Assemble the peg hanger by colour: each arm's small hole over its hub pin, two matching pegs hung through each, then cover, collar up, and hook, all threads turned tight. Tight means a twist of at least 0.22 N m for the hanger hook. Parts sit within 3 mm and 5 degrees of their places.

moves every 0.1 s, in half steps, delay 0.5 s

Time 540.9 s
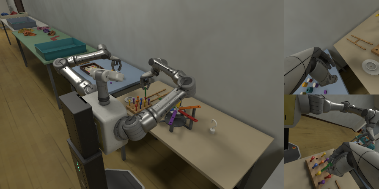C531 R504683572500600500405499532010t516538635i525565636m507564636r489543569e560635485 L438676641500600500420500440028t515472634i526427636m507427635r489457571e341643585

R515514498
hold
hold
hold
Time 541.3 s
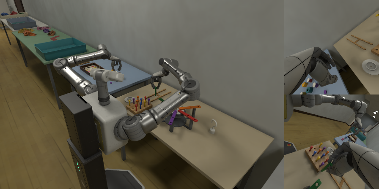C531 R523684574499600500411500546010t516538635i525565636m507564636r489543569e564636480 L438676641500600500420500440028t515472634i526427636m507427635r489457571e341643585

R499498498
R501500496
R513504489501502502500
R524510481503502503500
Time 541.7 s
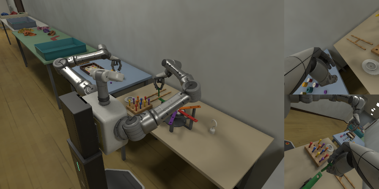C531 R528686574500600500413500549010t516538635i525565636m507564636r489543569e565638478 L438676641500600500420500440028t515472634i526427636m507427635r489457571e341643585

R523512483503500503500
R516512488
R506508493
R501506496
